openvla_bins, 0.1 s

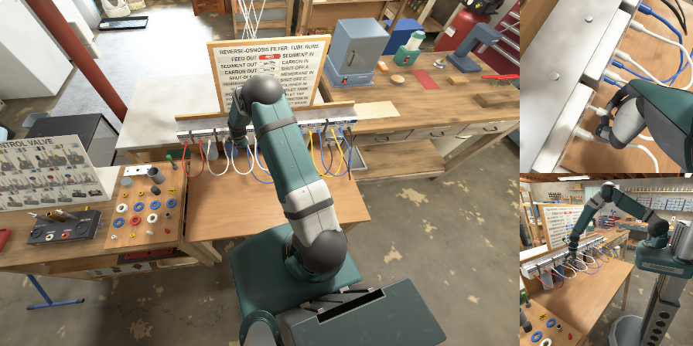R -140 -141 1010, -67 16 73, 73 33 60, 1, tips 17 35 106, 19 56 107, 7 44 63. Base. Head -18 58. Camera 980, 0 -53 -85

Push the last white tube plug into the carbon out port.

127 126 129 128 128 128 0 128 128 128 128 128 128 128 128 128 128 128 128 128 128
